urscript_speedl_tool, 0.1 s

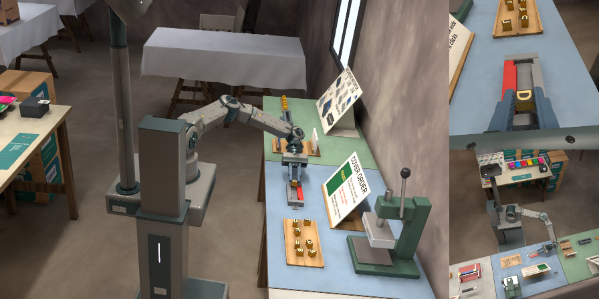R 363 1052 1584, -6 50 -86, -100 0 7, 23. Base. Camera 1107, 3 50 86, 100 -6 0

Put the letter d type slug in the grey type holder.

speedl(in_tool([-0.014, 0.004, 0.014, 0.00, 0.00, 0.00]), a=5)
rq_move(227)
set_base([0.000, 0.000, 0.00])
